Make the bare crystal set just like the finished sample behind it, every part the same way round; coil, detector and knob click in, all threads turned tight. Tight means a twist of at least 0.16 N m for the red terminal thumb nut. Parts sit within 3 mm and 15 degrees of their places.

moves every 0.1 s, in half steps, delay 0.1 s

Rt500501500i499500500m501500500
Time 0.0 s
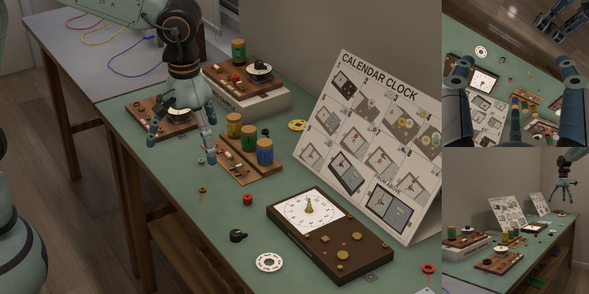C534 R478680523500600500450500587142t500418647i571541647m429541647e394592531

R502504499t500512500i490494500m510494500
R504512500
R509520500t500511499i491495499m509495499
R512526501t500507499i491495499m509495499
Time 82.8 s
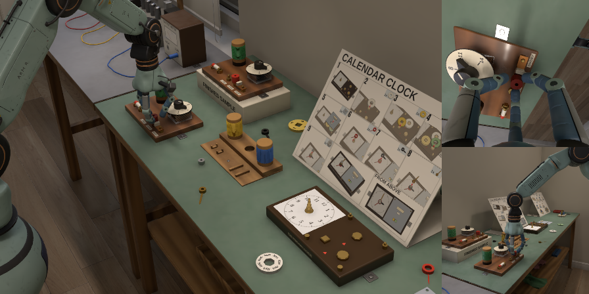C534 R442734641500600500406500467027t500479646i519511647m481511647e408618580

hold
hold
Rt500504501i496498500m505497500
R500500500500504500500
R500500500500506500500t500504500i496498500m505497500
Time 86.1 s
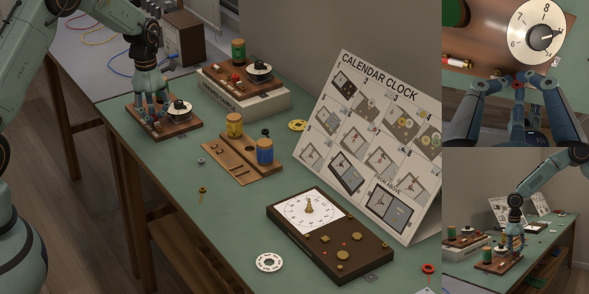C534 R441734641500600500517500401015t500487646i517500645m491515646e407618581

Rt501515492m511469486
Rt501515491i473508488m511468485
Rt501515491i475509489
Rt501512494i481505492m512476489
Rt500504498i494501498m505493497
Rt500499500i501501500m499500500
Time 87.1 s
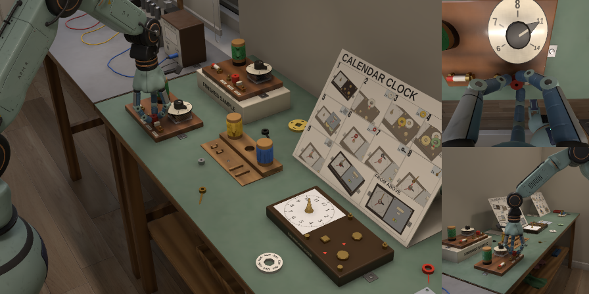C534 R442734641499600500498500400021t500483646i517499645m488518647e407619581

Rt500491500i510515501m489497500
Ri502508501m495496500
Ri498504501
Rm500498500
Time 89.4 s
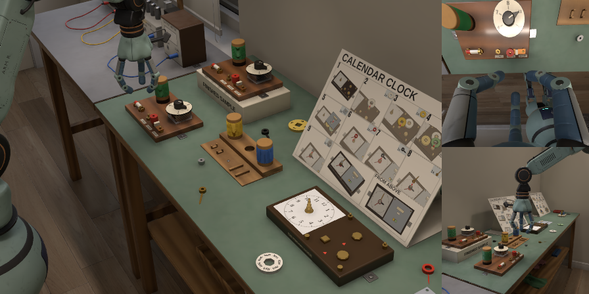C534 R437707634500600500497500400043t500471647i526515647m474515647e398604566

done
